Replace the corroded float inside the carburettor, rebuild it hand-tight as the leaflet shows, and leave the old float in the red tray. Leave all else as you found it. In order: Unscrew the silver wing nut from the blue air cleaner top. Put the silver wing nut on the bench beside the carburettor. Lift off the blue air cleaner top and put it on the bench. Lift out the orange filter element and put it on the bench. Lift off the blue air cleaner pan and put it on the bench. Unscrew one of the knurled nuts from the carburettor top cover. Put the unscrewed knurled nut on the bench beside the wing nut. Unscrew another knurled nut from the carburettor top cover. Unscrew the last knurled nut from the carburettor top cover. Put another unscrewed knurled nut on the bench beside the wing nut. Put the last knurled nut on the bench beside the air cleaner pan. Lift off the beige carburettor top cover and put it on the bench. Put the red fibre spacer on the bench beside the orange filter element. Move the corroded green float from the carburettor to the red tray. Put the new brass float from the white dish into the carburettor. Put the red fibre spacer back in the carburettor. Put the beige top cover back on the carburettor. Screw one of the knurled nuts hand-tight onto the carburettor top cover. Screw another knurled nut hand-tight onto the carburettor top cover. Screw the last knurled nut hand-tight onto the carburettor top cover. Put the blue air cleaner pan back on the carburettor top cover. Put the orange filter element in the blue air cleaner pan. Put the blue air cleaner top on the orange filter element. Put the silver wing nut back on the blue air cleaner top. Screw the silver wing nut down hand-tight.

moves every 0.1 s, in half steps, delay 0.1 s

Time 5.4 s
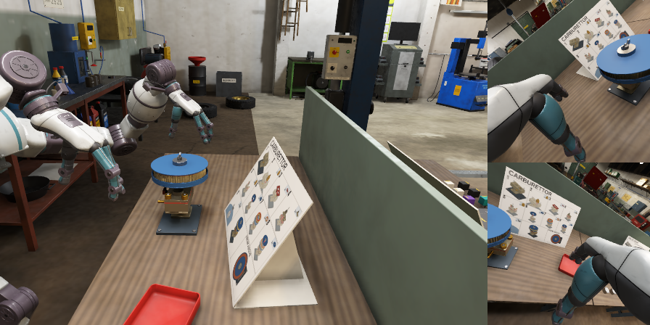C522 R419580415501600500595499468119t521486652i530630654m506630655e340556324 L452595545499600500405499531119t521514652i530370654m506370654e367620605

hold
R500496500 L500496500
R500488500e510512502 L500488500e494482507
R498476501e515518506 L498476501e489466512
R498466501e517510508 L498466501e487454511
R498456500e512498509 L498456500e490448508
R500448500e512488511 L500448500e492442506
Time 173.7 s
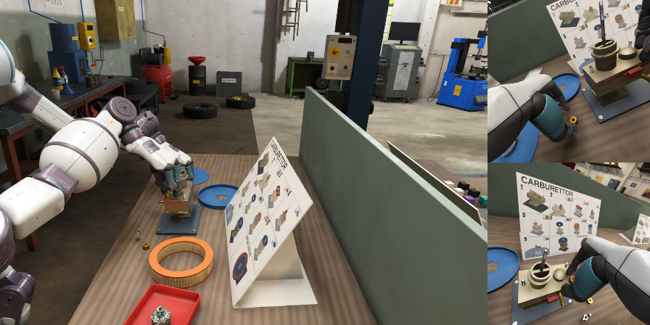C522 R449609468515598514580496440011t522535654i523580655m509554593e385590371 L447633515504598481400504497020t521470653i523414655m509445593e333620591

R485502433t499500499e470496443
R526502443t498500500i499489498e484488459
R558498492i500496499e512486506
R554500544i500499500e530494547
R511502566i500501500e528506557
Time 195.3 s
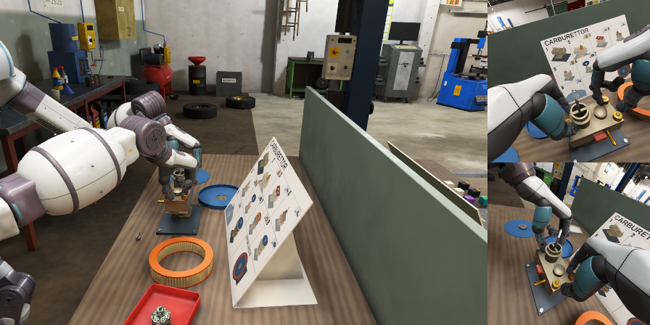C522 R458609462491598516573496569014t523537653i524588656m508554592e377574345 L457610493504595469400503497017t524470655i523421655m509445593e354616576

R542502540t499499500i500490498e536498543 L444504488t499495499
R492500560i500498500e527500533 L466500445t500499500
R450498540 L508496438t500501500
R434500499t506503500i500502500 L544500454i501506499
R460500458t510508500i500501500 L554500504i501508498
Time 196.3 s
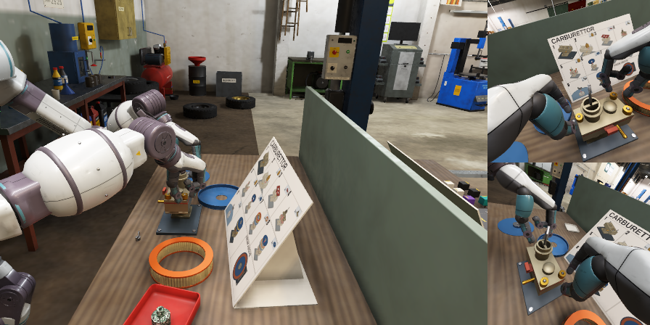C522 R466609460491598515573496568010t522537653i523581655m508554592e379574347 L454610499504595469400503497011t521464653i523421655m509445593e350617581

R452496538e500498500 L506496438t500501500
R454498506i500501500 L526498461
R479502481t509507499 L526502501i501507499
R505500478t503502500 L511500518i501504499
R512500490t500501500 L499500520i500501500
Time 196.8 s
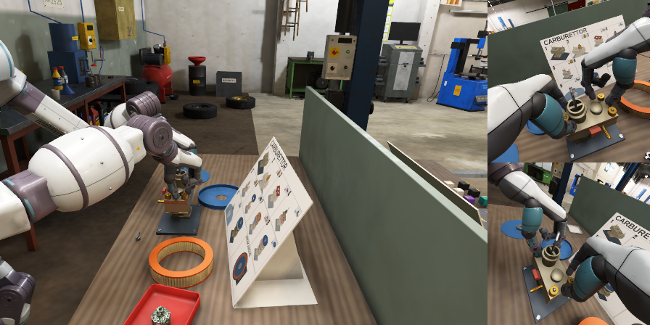C522 R461609464491598515573496568010t522536653i523579655m508554592e379574347 L454610491504595469400503497010t521464653i523420655m509445593e353618575

R510500496t499500500 Li500499500
hold
hold
hold
hold
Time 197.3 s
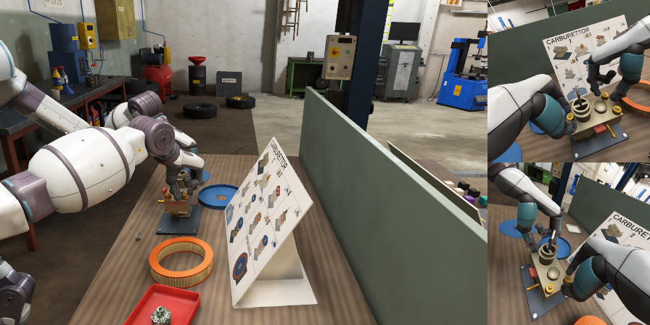C522 R462609463491598515573496568010t522537653i523580655m508554592e379574347 L454610493504595469400503497010t521464653i524421655m509445593e352618577

hold
R480500505 L515502483
R466500505 L527504473
R489500474 L528502509e512488504
R530500445 L514502559502500500500
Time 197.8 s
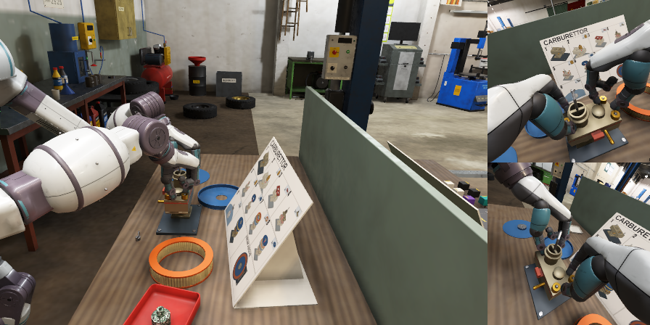C522 R458609464491598515573496568010t522537653i523580655m508554592e378574346 L457610490504595469400503497015t519468654i524420655m509445593e354618574

R561502470 L478502561t501494499
R561504516i500489498 L447502524t498490498
R516502559i500496499 L449502464t499497499
R470498559i500499500e515502521 L482500437t499500500
R439498520t501500500e487498481 L528498443i500501500
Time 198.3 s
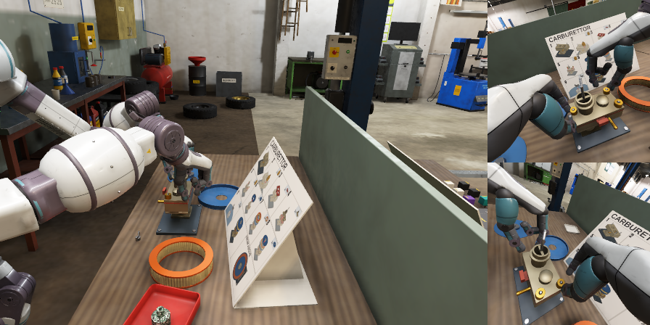C522 R467609465491598515573497568012t515535653i523579655m508554592e382574350 L451610495504595469400503496012t522463653i522415656m509445593e349618581

R439502480t511504500 L553500472i501508498
R482500445t508506500 L549498532i501506499
R530500441t502502500 L523500567t502487498i500502500
R565504475t499500500 L482500561t500478497i500499501
R565508515i499488498 L451502520t499478496i500499500
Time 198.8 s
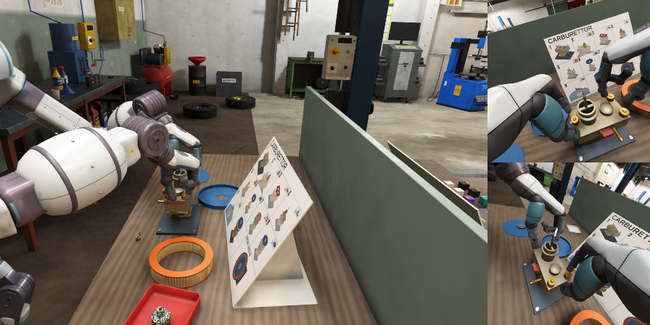C522 R462608459492598515573496568013t523537653i523587656m508554592e377573344 L457610498504595470400503496017t522471654i523421655m509445593e353616577

R518504555 L451504462t500496499
R468496557i500499500 L483500435t500503501
R439498522i500501500e487500483 L528496445i500501500e540496460
R437502482t510504501 L553500474t500503501i501508499e541484476
R482500445t508506500 L549500532t500502500i501506499
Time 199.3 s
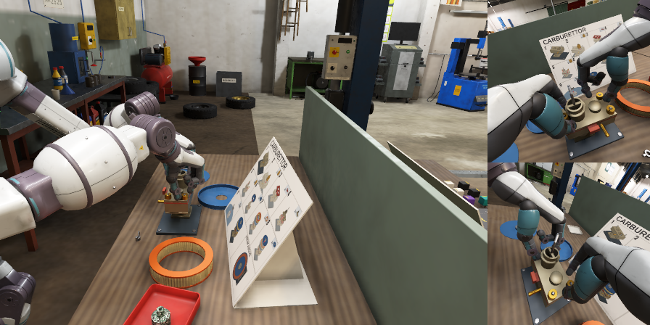C522 R460609466491598515573497568013t519534653i523579655m508554592e381574349 L454610490504595470400503497011t521463653i523418655m509445593e353618575

R530500441t502502500 L520502565i500501499
R565502475t499500500i499495499 L476504557t500494499i500499500
R563504517i499488498 L447502520t498491498
R516502555i500496499 L451504462t499497500
R468498557i500499500 L485500435
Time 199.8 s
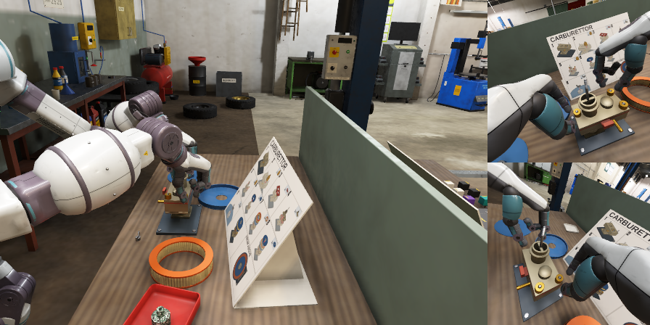C522 R468609462490598515573497568010t521536654i523579655m508554592e380573348 L451611498504595469400503497010t522463653i523420655m509445593e349617581

R439500520i500501500e487500483 L528498443t500501500
R439502482t510504500 L553500474i501508499
R484500445t508506499 L549498532i501506499
R530500441t502502499 L523500565t502487498i500502499
R565504475t499500500 L482500559t499479497i500499500
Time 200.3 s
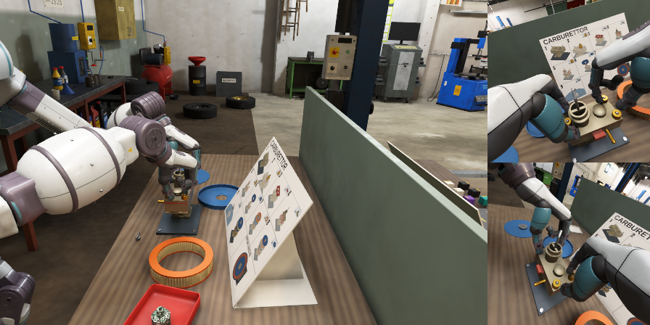C522 R458608462491598516573495569013t523537653i525586656m508554592e377573345 L457610493503595470400502497027t524481655i523421655m509445593e355617575

R568512513i499492498 L453502520t499478497
R520508555i499497499 L455504462t500496500
R470498557i500499500e515502521 L485498435t500502500e519508467
R437496520i500500501e487498481 L526496445t499504501i500501500e540494460
R435500481t512503501 L551500472t500504501i501508499e539488471
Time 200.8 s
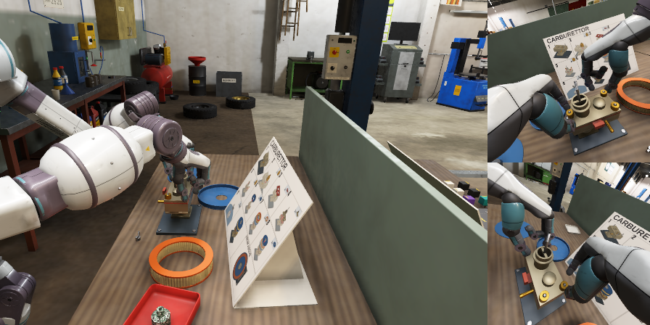C522 R465609466491598515573497568015t509532653i523580655m508554592e382573350 L452610491504595469400503497011t521462653i522415656m509445593e350618578

R480500447t512506500 L549500530i501506499
R530502443t503502500 L522502565i500502500
R565504475t499500499i499494498 L476504557t500494499i500499500
R563506515t498499500i499488498 L447502522t496490498
R512502555i500496499 L455502462t499497499
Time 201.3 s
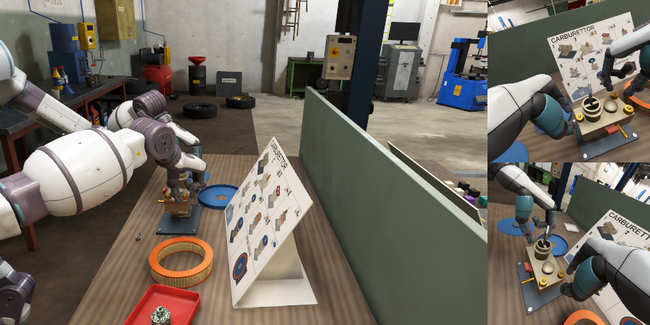C522 R466609460491598516573496568010t522537653i523581655m508554592e378573345 L454610499504595469400503497011t522465654i523421655m509445593e351616580

R464498555i500499500 L489498435
R451498522i500501500 L518498449t500501500
R462502493t512502501e485496477 L527500479i501507499
R487502481t513504500 L520500513i501505499
R509498486t503502500 L507500520t501493499i500504500
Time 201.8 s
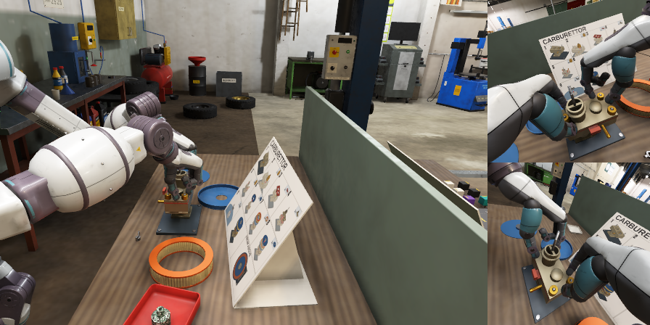C522 R461609464491598515573496568011t521535654i523579655m508554592e380574348 L454610491503595470400503497019t522472654i523420655m509445593e353618575

R514502495t499501500 L501500516t500489498i500501500
Rt498500500 L504500508t500489498i500499500
Lt499488498
Lt499486497i500499500
Lt499485497
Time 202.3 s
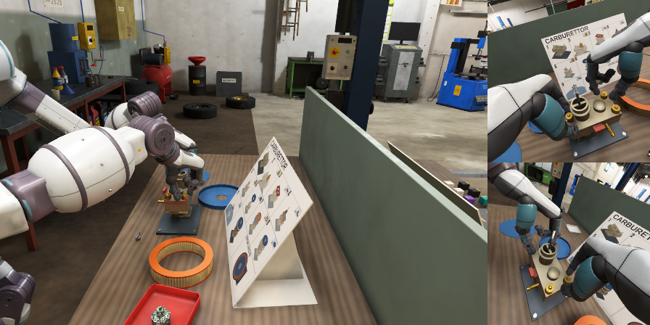C522 R462609463491598515573496568010t522537653i523579655m508554592e380573347 L454610493503595469400503497017t522470654i523420655m509445593e352618577

Lt499484497
Lt499484496
Lt499483496
Lt499482495
Lt499481495
Lt499480495
R504504502 Lt499479495i500501500
Lt499479494
Lt499478494
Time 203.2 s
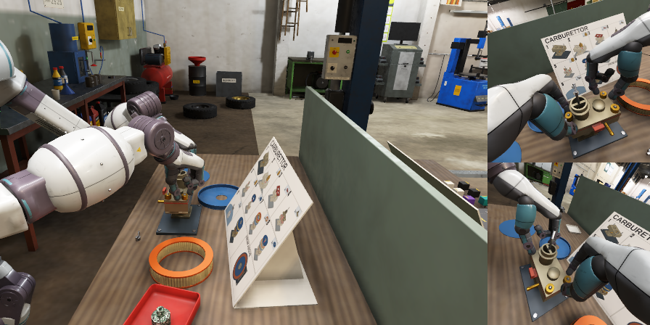C522 R462609463491598515573496568010t522536653i523579655m508554592e380573347 L453610493503595469400502497016t522468654i523419655m509445593e352618577

Lt499477494
Lt499476493
Li500502500
R504488502t499497500i499504500 L510486502t499479493i500499499
R504460504t499496500 L510462500i500498499
R502446496500502498500 L512442508502502496500i499498499
R493456476498506496500i500501500 L509448520504506496500t500509503i499498500e521468521
R482486445498512494500 L514470545508512492500t501517505
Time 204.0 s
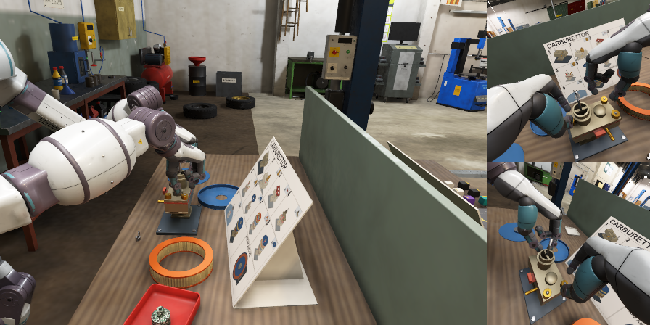C522 R463603464492598515574496568015t521533653i523583655m508554592e381570347 L455604493504595470400503497000t521448648i523417654m509445593e355615577

R475510413498518490500 L523496571512520488500t501516505
R470532397499522486500 L527530581515522487500
R470538395497524486500e413496417 L527558577515522487500t500504501
R472538403497522486500 L523574569515520487500
R474540405497522486500 L521576567515518487500
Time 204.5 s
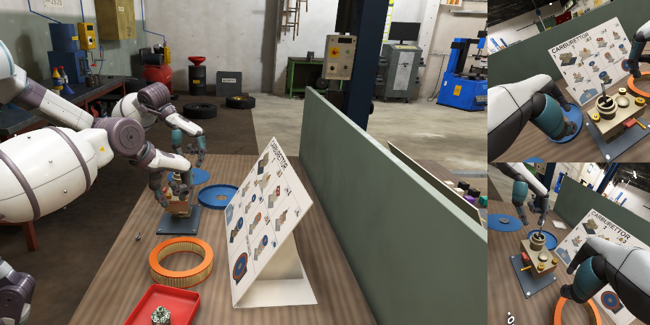C522 R458605443503599514583489555015t521533653i523583655m508554592e365570331 L460606509509597479402512514015t521466654i523417654m509445593e351610589

R474542403497522486500 L521578567512518488500
R472544397497524486500 L523578569512518488500
R474538409496520488500 L520570561510516490500
R482526439498516490500 L512546541508512490500
R491514472498508494500 L505522518506508494500
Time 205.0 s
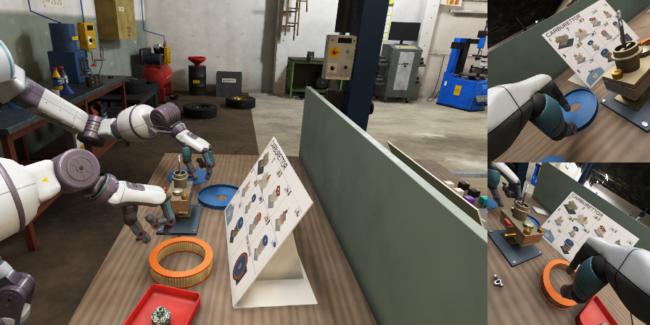C522 R452615418518598509590480539016t521533653i523583655m508554592e343568315 L466625526516598488407519531016t521467654i523417654m509445593e340609599

R498508492498504498500 L504510506
hold
hold
L500498500
hold
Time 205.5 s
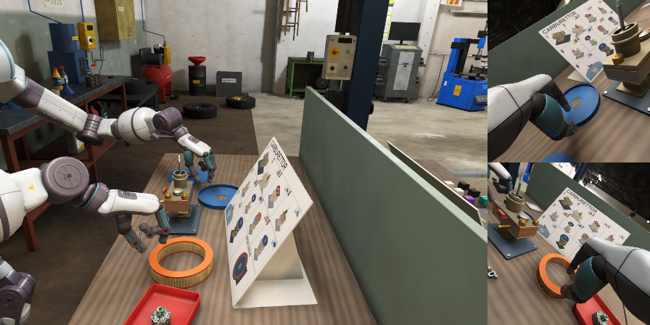C522 R451617415521598508591478535016t521533653i523583655m508554592e340568314 L467629528518598490408520535016t521467654i523417654m509445593e339609600

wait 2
R500500500
hold
R498498500
hold
R498498500
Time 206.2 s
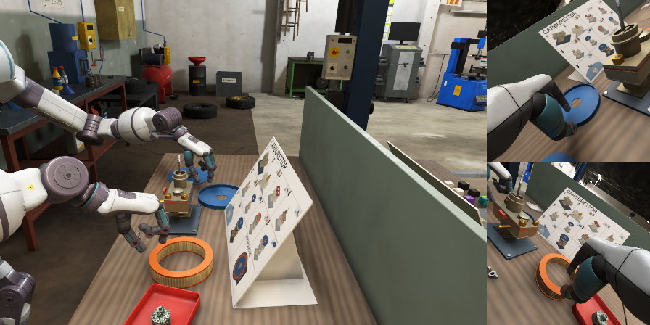C522 R451617415521598508591478535016t521533653i523583655m508554592e340568314 L467628528518598490408520535016t521467654i523417654m509445593e339609600

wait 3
Lt500502500i500498501
Lt500511502i499486503
Lt500527502i499474502
Lt500537499i499463498
Lt501533496i500469495
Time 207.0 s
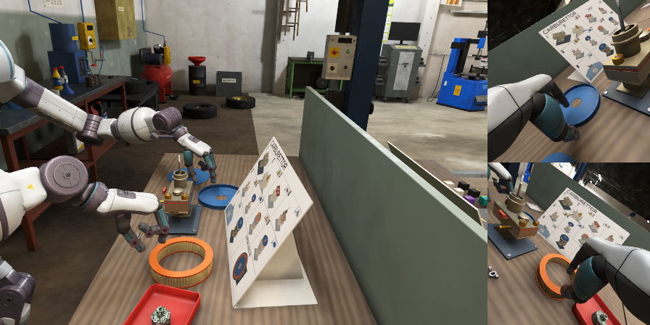C522 R450617415521598508591478535016t521533653i523583655m508554592e340568314 L467628528518598490408520535046t521486656i522395657m509445593e339609600

Lt500521496
hold
hold
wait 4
Rt500499500i500503500m500500501
Rt500489502i500514503m499501514
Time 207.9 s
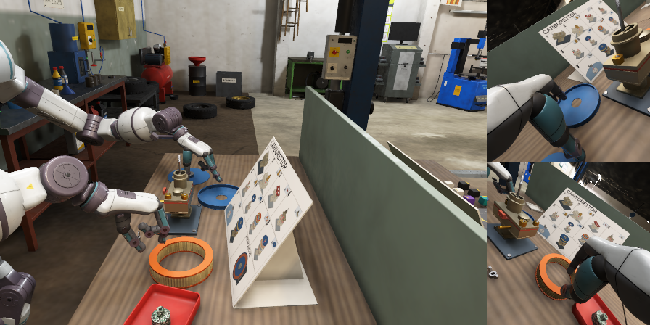C522 R450617415521598508591478535016t521533653i523583655m508554592e340568314 L467628528518598490408520535083t521514651i522376654m509445593e339609600

Rt500473502i501526502m498512538
Rt500464500i504535499m498547555
Rt501467497i505529497m498571543
Rt501479496i506519496m499560519
Rm500527501
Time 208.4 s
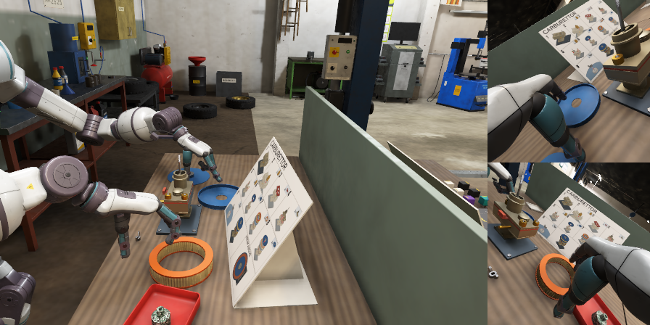C522 R450617415521598508591478535106t521492654i527625655m506612655e340568314 L467628528518598490408520535083t521514651i522376654m509445593e339609600

Rm500509499
Ri500501500
hold
hold
hold
hold
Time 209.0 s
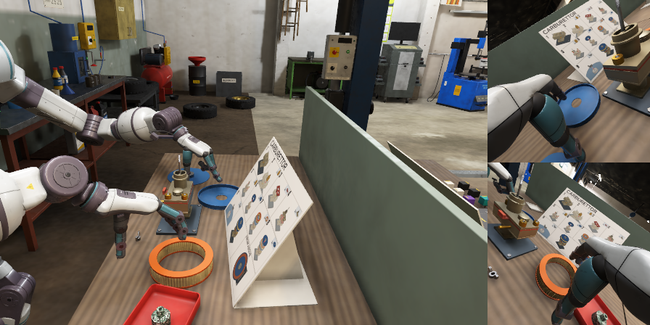C522 R450617415521598508591478535119t522486652i530630653m505630654e340568314 L467628528518598490408520535083t521514651i522376654m509445593e339609600

hold
Rt500505501i500496501m500499500 L500502500t500494501i499501500
Rt500509501i500493501m500495500 Lt500490502i499504500
R500504498t499511501i500491501m500492500 L500504500t501488501i500507500
R500508498t499510500i500491500m500490500 L500506500498500498500t500489501i500506499
R500510500t500510500i500490500m500489500 L498508500t500489500i500505498
R500510502t500510500i500490500m500489500 L498506500t500489500i500506499
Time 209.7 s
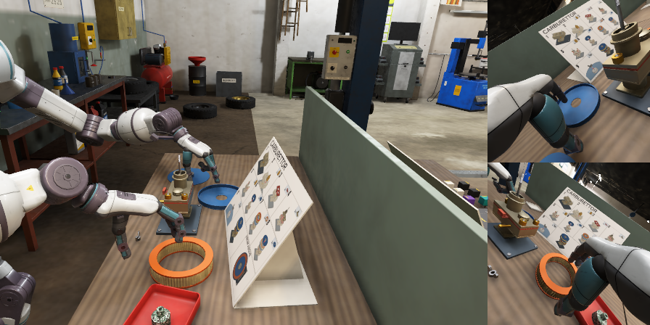C522 R450618414521598508591478535098t521500653i530617655m506620654e339568314 L467629528519598490409521535063t521499653i521386655m509445593e338609600

R500512500t500511500i500490500m500489500e500498500 L500506500t500490499i500508500
R500514500t500511500i500490500m500490500e498498498 L500508500t500490494i500510496
R500514500t500511500i500490500m500490500 L500508500t502489486i501510490
R500512500t500510500i500489500m500490500 L500508500t502490483i502509485
R500510500t500502500i500495500m500495500 L500508500t502494486i503508485
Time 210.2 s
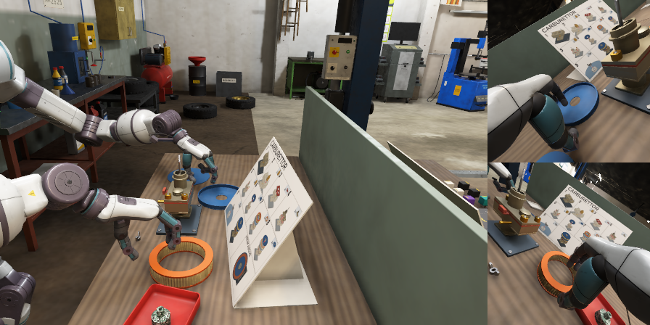C522 R450621415521598508591478535064t521517653i530600655m506602654e340568314 L467631528519598490409521535036t523480643i522402647m509445593e337610600

R500510500t500502500i500496500m500495500 L500510500t501494493i502509491
R500510500t500499500m500500501 L500510500t500492498i501509497
R500508500t500506500i500495500m500498500 L500508500t500490500i501506500
R500508500t500501500i500499500m500498500 L500508500t500493500i501505500
R500508502t500504500i500498500 L500508500i500504500
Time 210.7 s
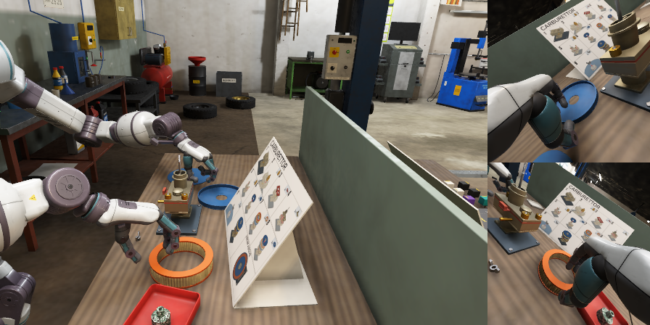C522 R451623415521598508591478535053t521522653i530593655m506597655e339569314 L467633528519598490409521535018t524468634i525415635m509445593e337610599

Rt500499500i500502500 L500508500t500501500i500503500
R500502500m500499500 L500506500t500500499
R500502500t500499500 L500506500t500503500
L500506500t500499499i500504499m500500498
L500506498t500499500i500501500m499500500
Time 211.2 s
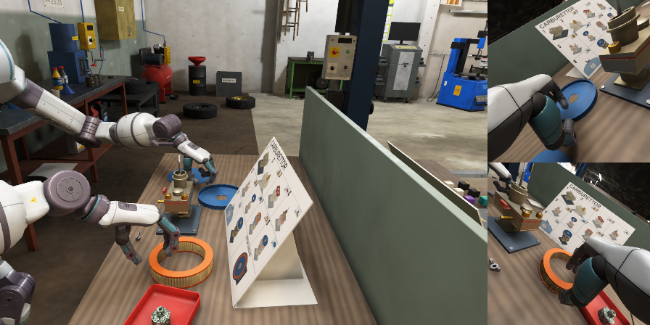C522 R451624415521598508591478535053t521521653i530594655m506595654e339570314 L467635528519598490409521535015t524468633i526419635m509445593e336611599

L500506500i500501500
L500506500t500498500i500498500m500500501
L500506500t500499500
hold
L500504500
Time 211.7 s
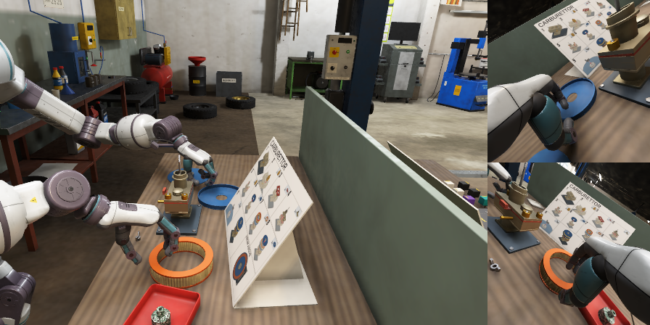C522 R451624415521598508591478535053t521521653i530595655m506595654e339570314 L467636528519598490409521535013t524465633i526419635m509445593e336611599

L500504500
L500504500
L500502500
hold
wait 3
L502512498t500497500i500503500
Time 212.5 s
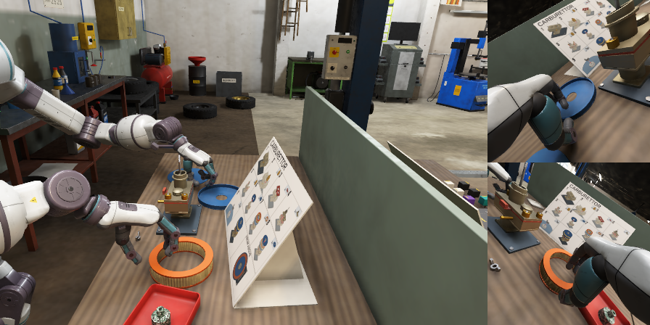C522 R451624415521598508591478535053t521521653i530595655m506595654e339570314 L467637528519598490409521535013t524465633i526419635m509445593e336612599

L504524494t500495500i500505500
L502528494500500502500
L500520498i501505500
Li501505500
L500504500t500499500i501505500
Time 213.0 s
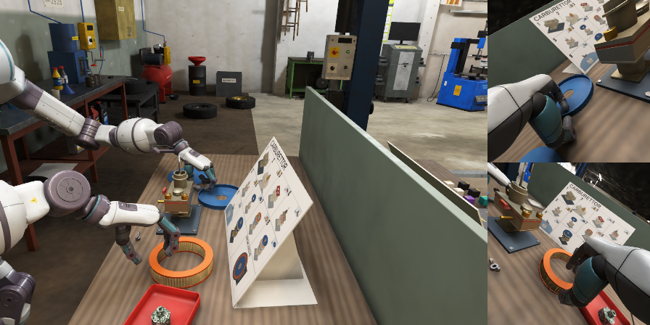C522 R451624415521598508591478535053t521521653i530595655m506595654e339570314 L467642527518598490408520534005t524460633i527425635m509445593e336613597

Lt500497500i500505500
Lt500496500i500505500
Lt500496500i501505500
Lt500496500i501505500
Lt500496500i499500500
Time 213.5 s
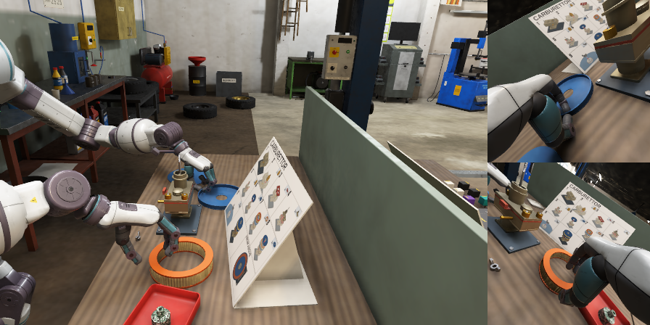C522 R451624415521598508591478535053t521521653i530595655m506595654e339570314 L467642527518598490408520535000t524456633i528432636m509445593e336613597

Lt500496500i500499500
Lt500498498i500504498
Lt501491494i502513493m500500497
Lt503484490i504519488m500501496
L500496500t503480488i504519487m500501496
L500478500m500500496
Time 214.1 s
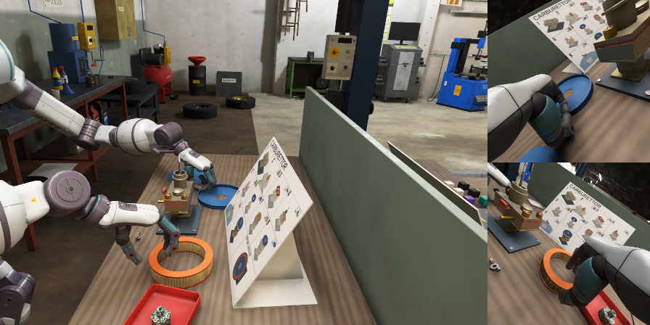C522 R451624415521598508591478535053t521521653i530595655m506595654e339570314 L467642527518598490408520535000t524453632i528435635m509446590e336613597

L500454500i504519487m500500496
L496418494m500500496
L488394488m500500496
L485384483
L483392481m500500496
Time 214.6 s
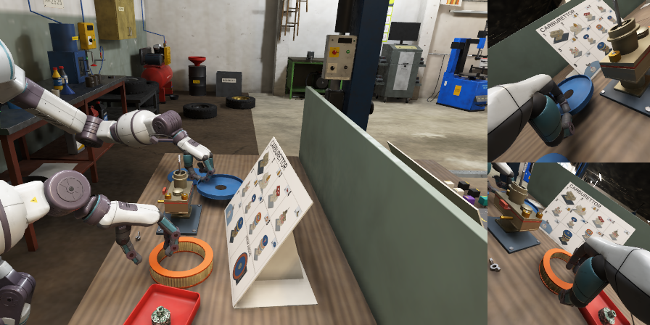C522 R451624415521598508591478535053t521521653i530595655m506595654e339570314 L466628526518598490408520534000t524453633i528435635m509446584e339609599

L485396481
L483396479
L477398475m500499498
L471402469
L467402465e538468499
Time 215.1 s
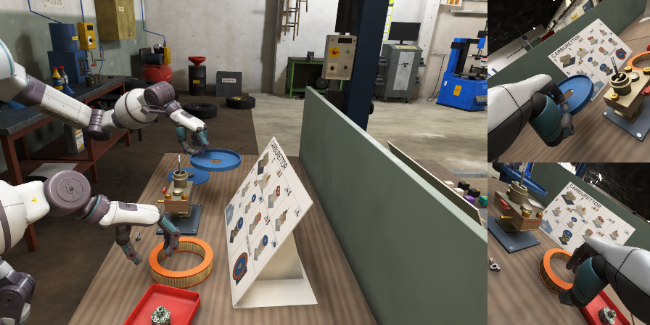C522 R451624415521598508591478535053t521521653i530595655m506595654e339570314 L462602521518598490408520534000t524453633i528435635m509445580e347602600

L464404461
L454420448
L443440434
L429462421
L423474417
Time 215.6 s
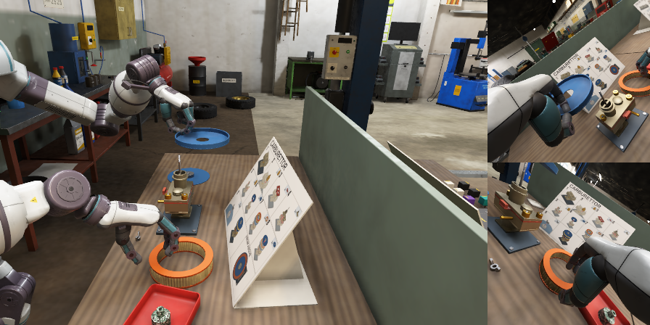C522 R451624415521598508591478535053t521521653i530595655m506595654e339570314 L451581510518598490408521534000t524453633i528435635m509445579e356597598

R500500498502500498500 L431488427
L448502444
R500500500500500500500 L473528471
L492544492
L502536504
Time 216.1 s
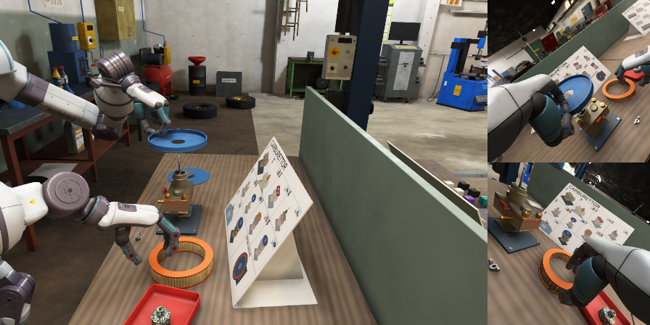C522 R451624414521597508591477535053t521521653i530595655m506595654e339570314 L436579494518598490408521534000t524453633i528435635m509445579e359600591

hold
hold
hold
hold
hold
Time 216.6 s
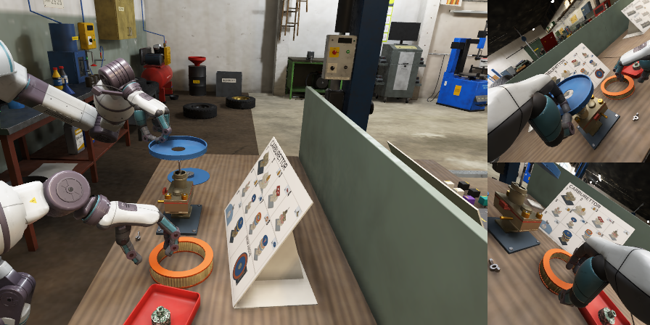C522 R451624415521597508591477535053t521521653i530595655m506595654e339570314 L437584495518598490408520534000t524453633i528435635m509445579e357602592

hold
L498520500498502496500
L498544500496502494500
L496566502494502494500
L496568504494500494500
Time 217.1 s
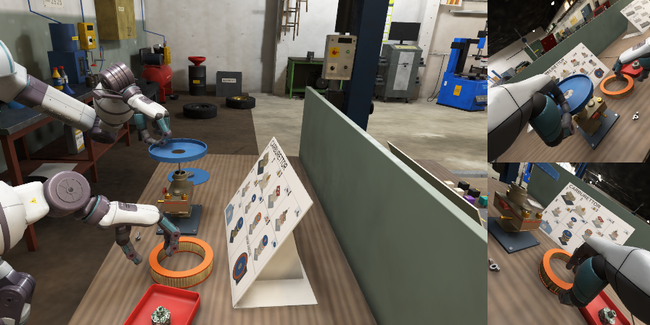C522 R451625415521597508591478535053t521521653i530595655m506595654e339570314 L437588495519597489409522535000t524453633i528435635m509445579e353604593

L494568504496500492500
L496562502496500492500
L496544502
L498526502
L504508498
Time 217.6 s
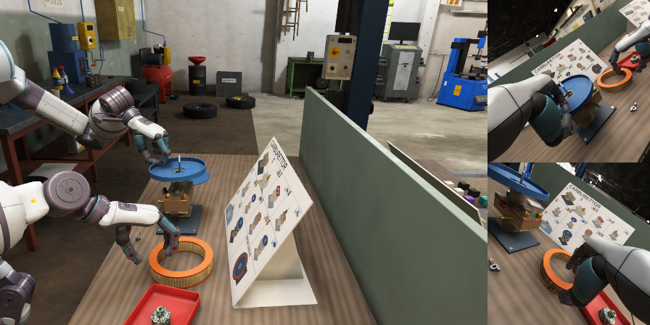C522 R451624415521597508591477535053t521521653i530595655m506595654e339570314 L436604495524596486410527534000t524453633i528435635m509445579e340612595

L510502492500500502500
L508498494502500504500
L502500498504500506500
L498502502504500506500
L496502502504500504500
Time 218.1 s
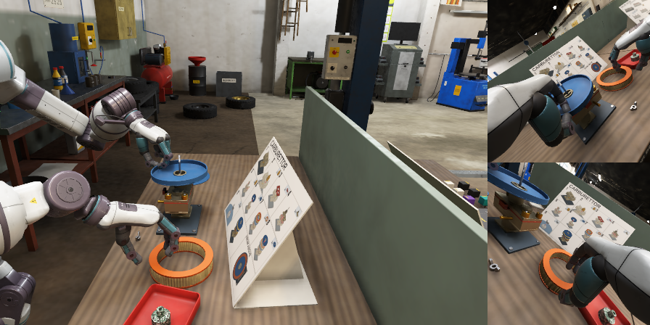C522 R451624415521597508591478535053t521521653i530595655m506595654e339570314 L437605495521597487409524534000t524453633i528435635m509445579e342612594

L496502502502500502500
hold
L498500502
hold
hold
L498486500
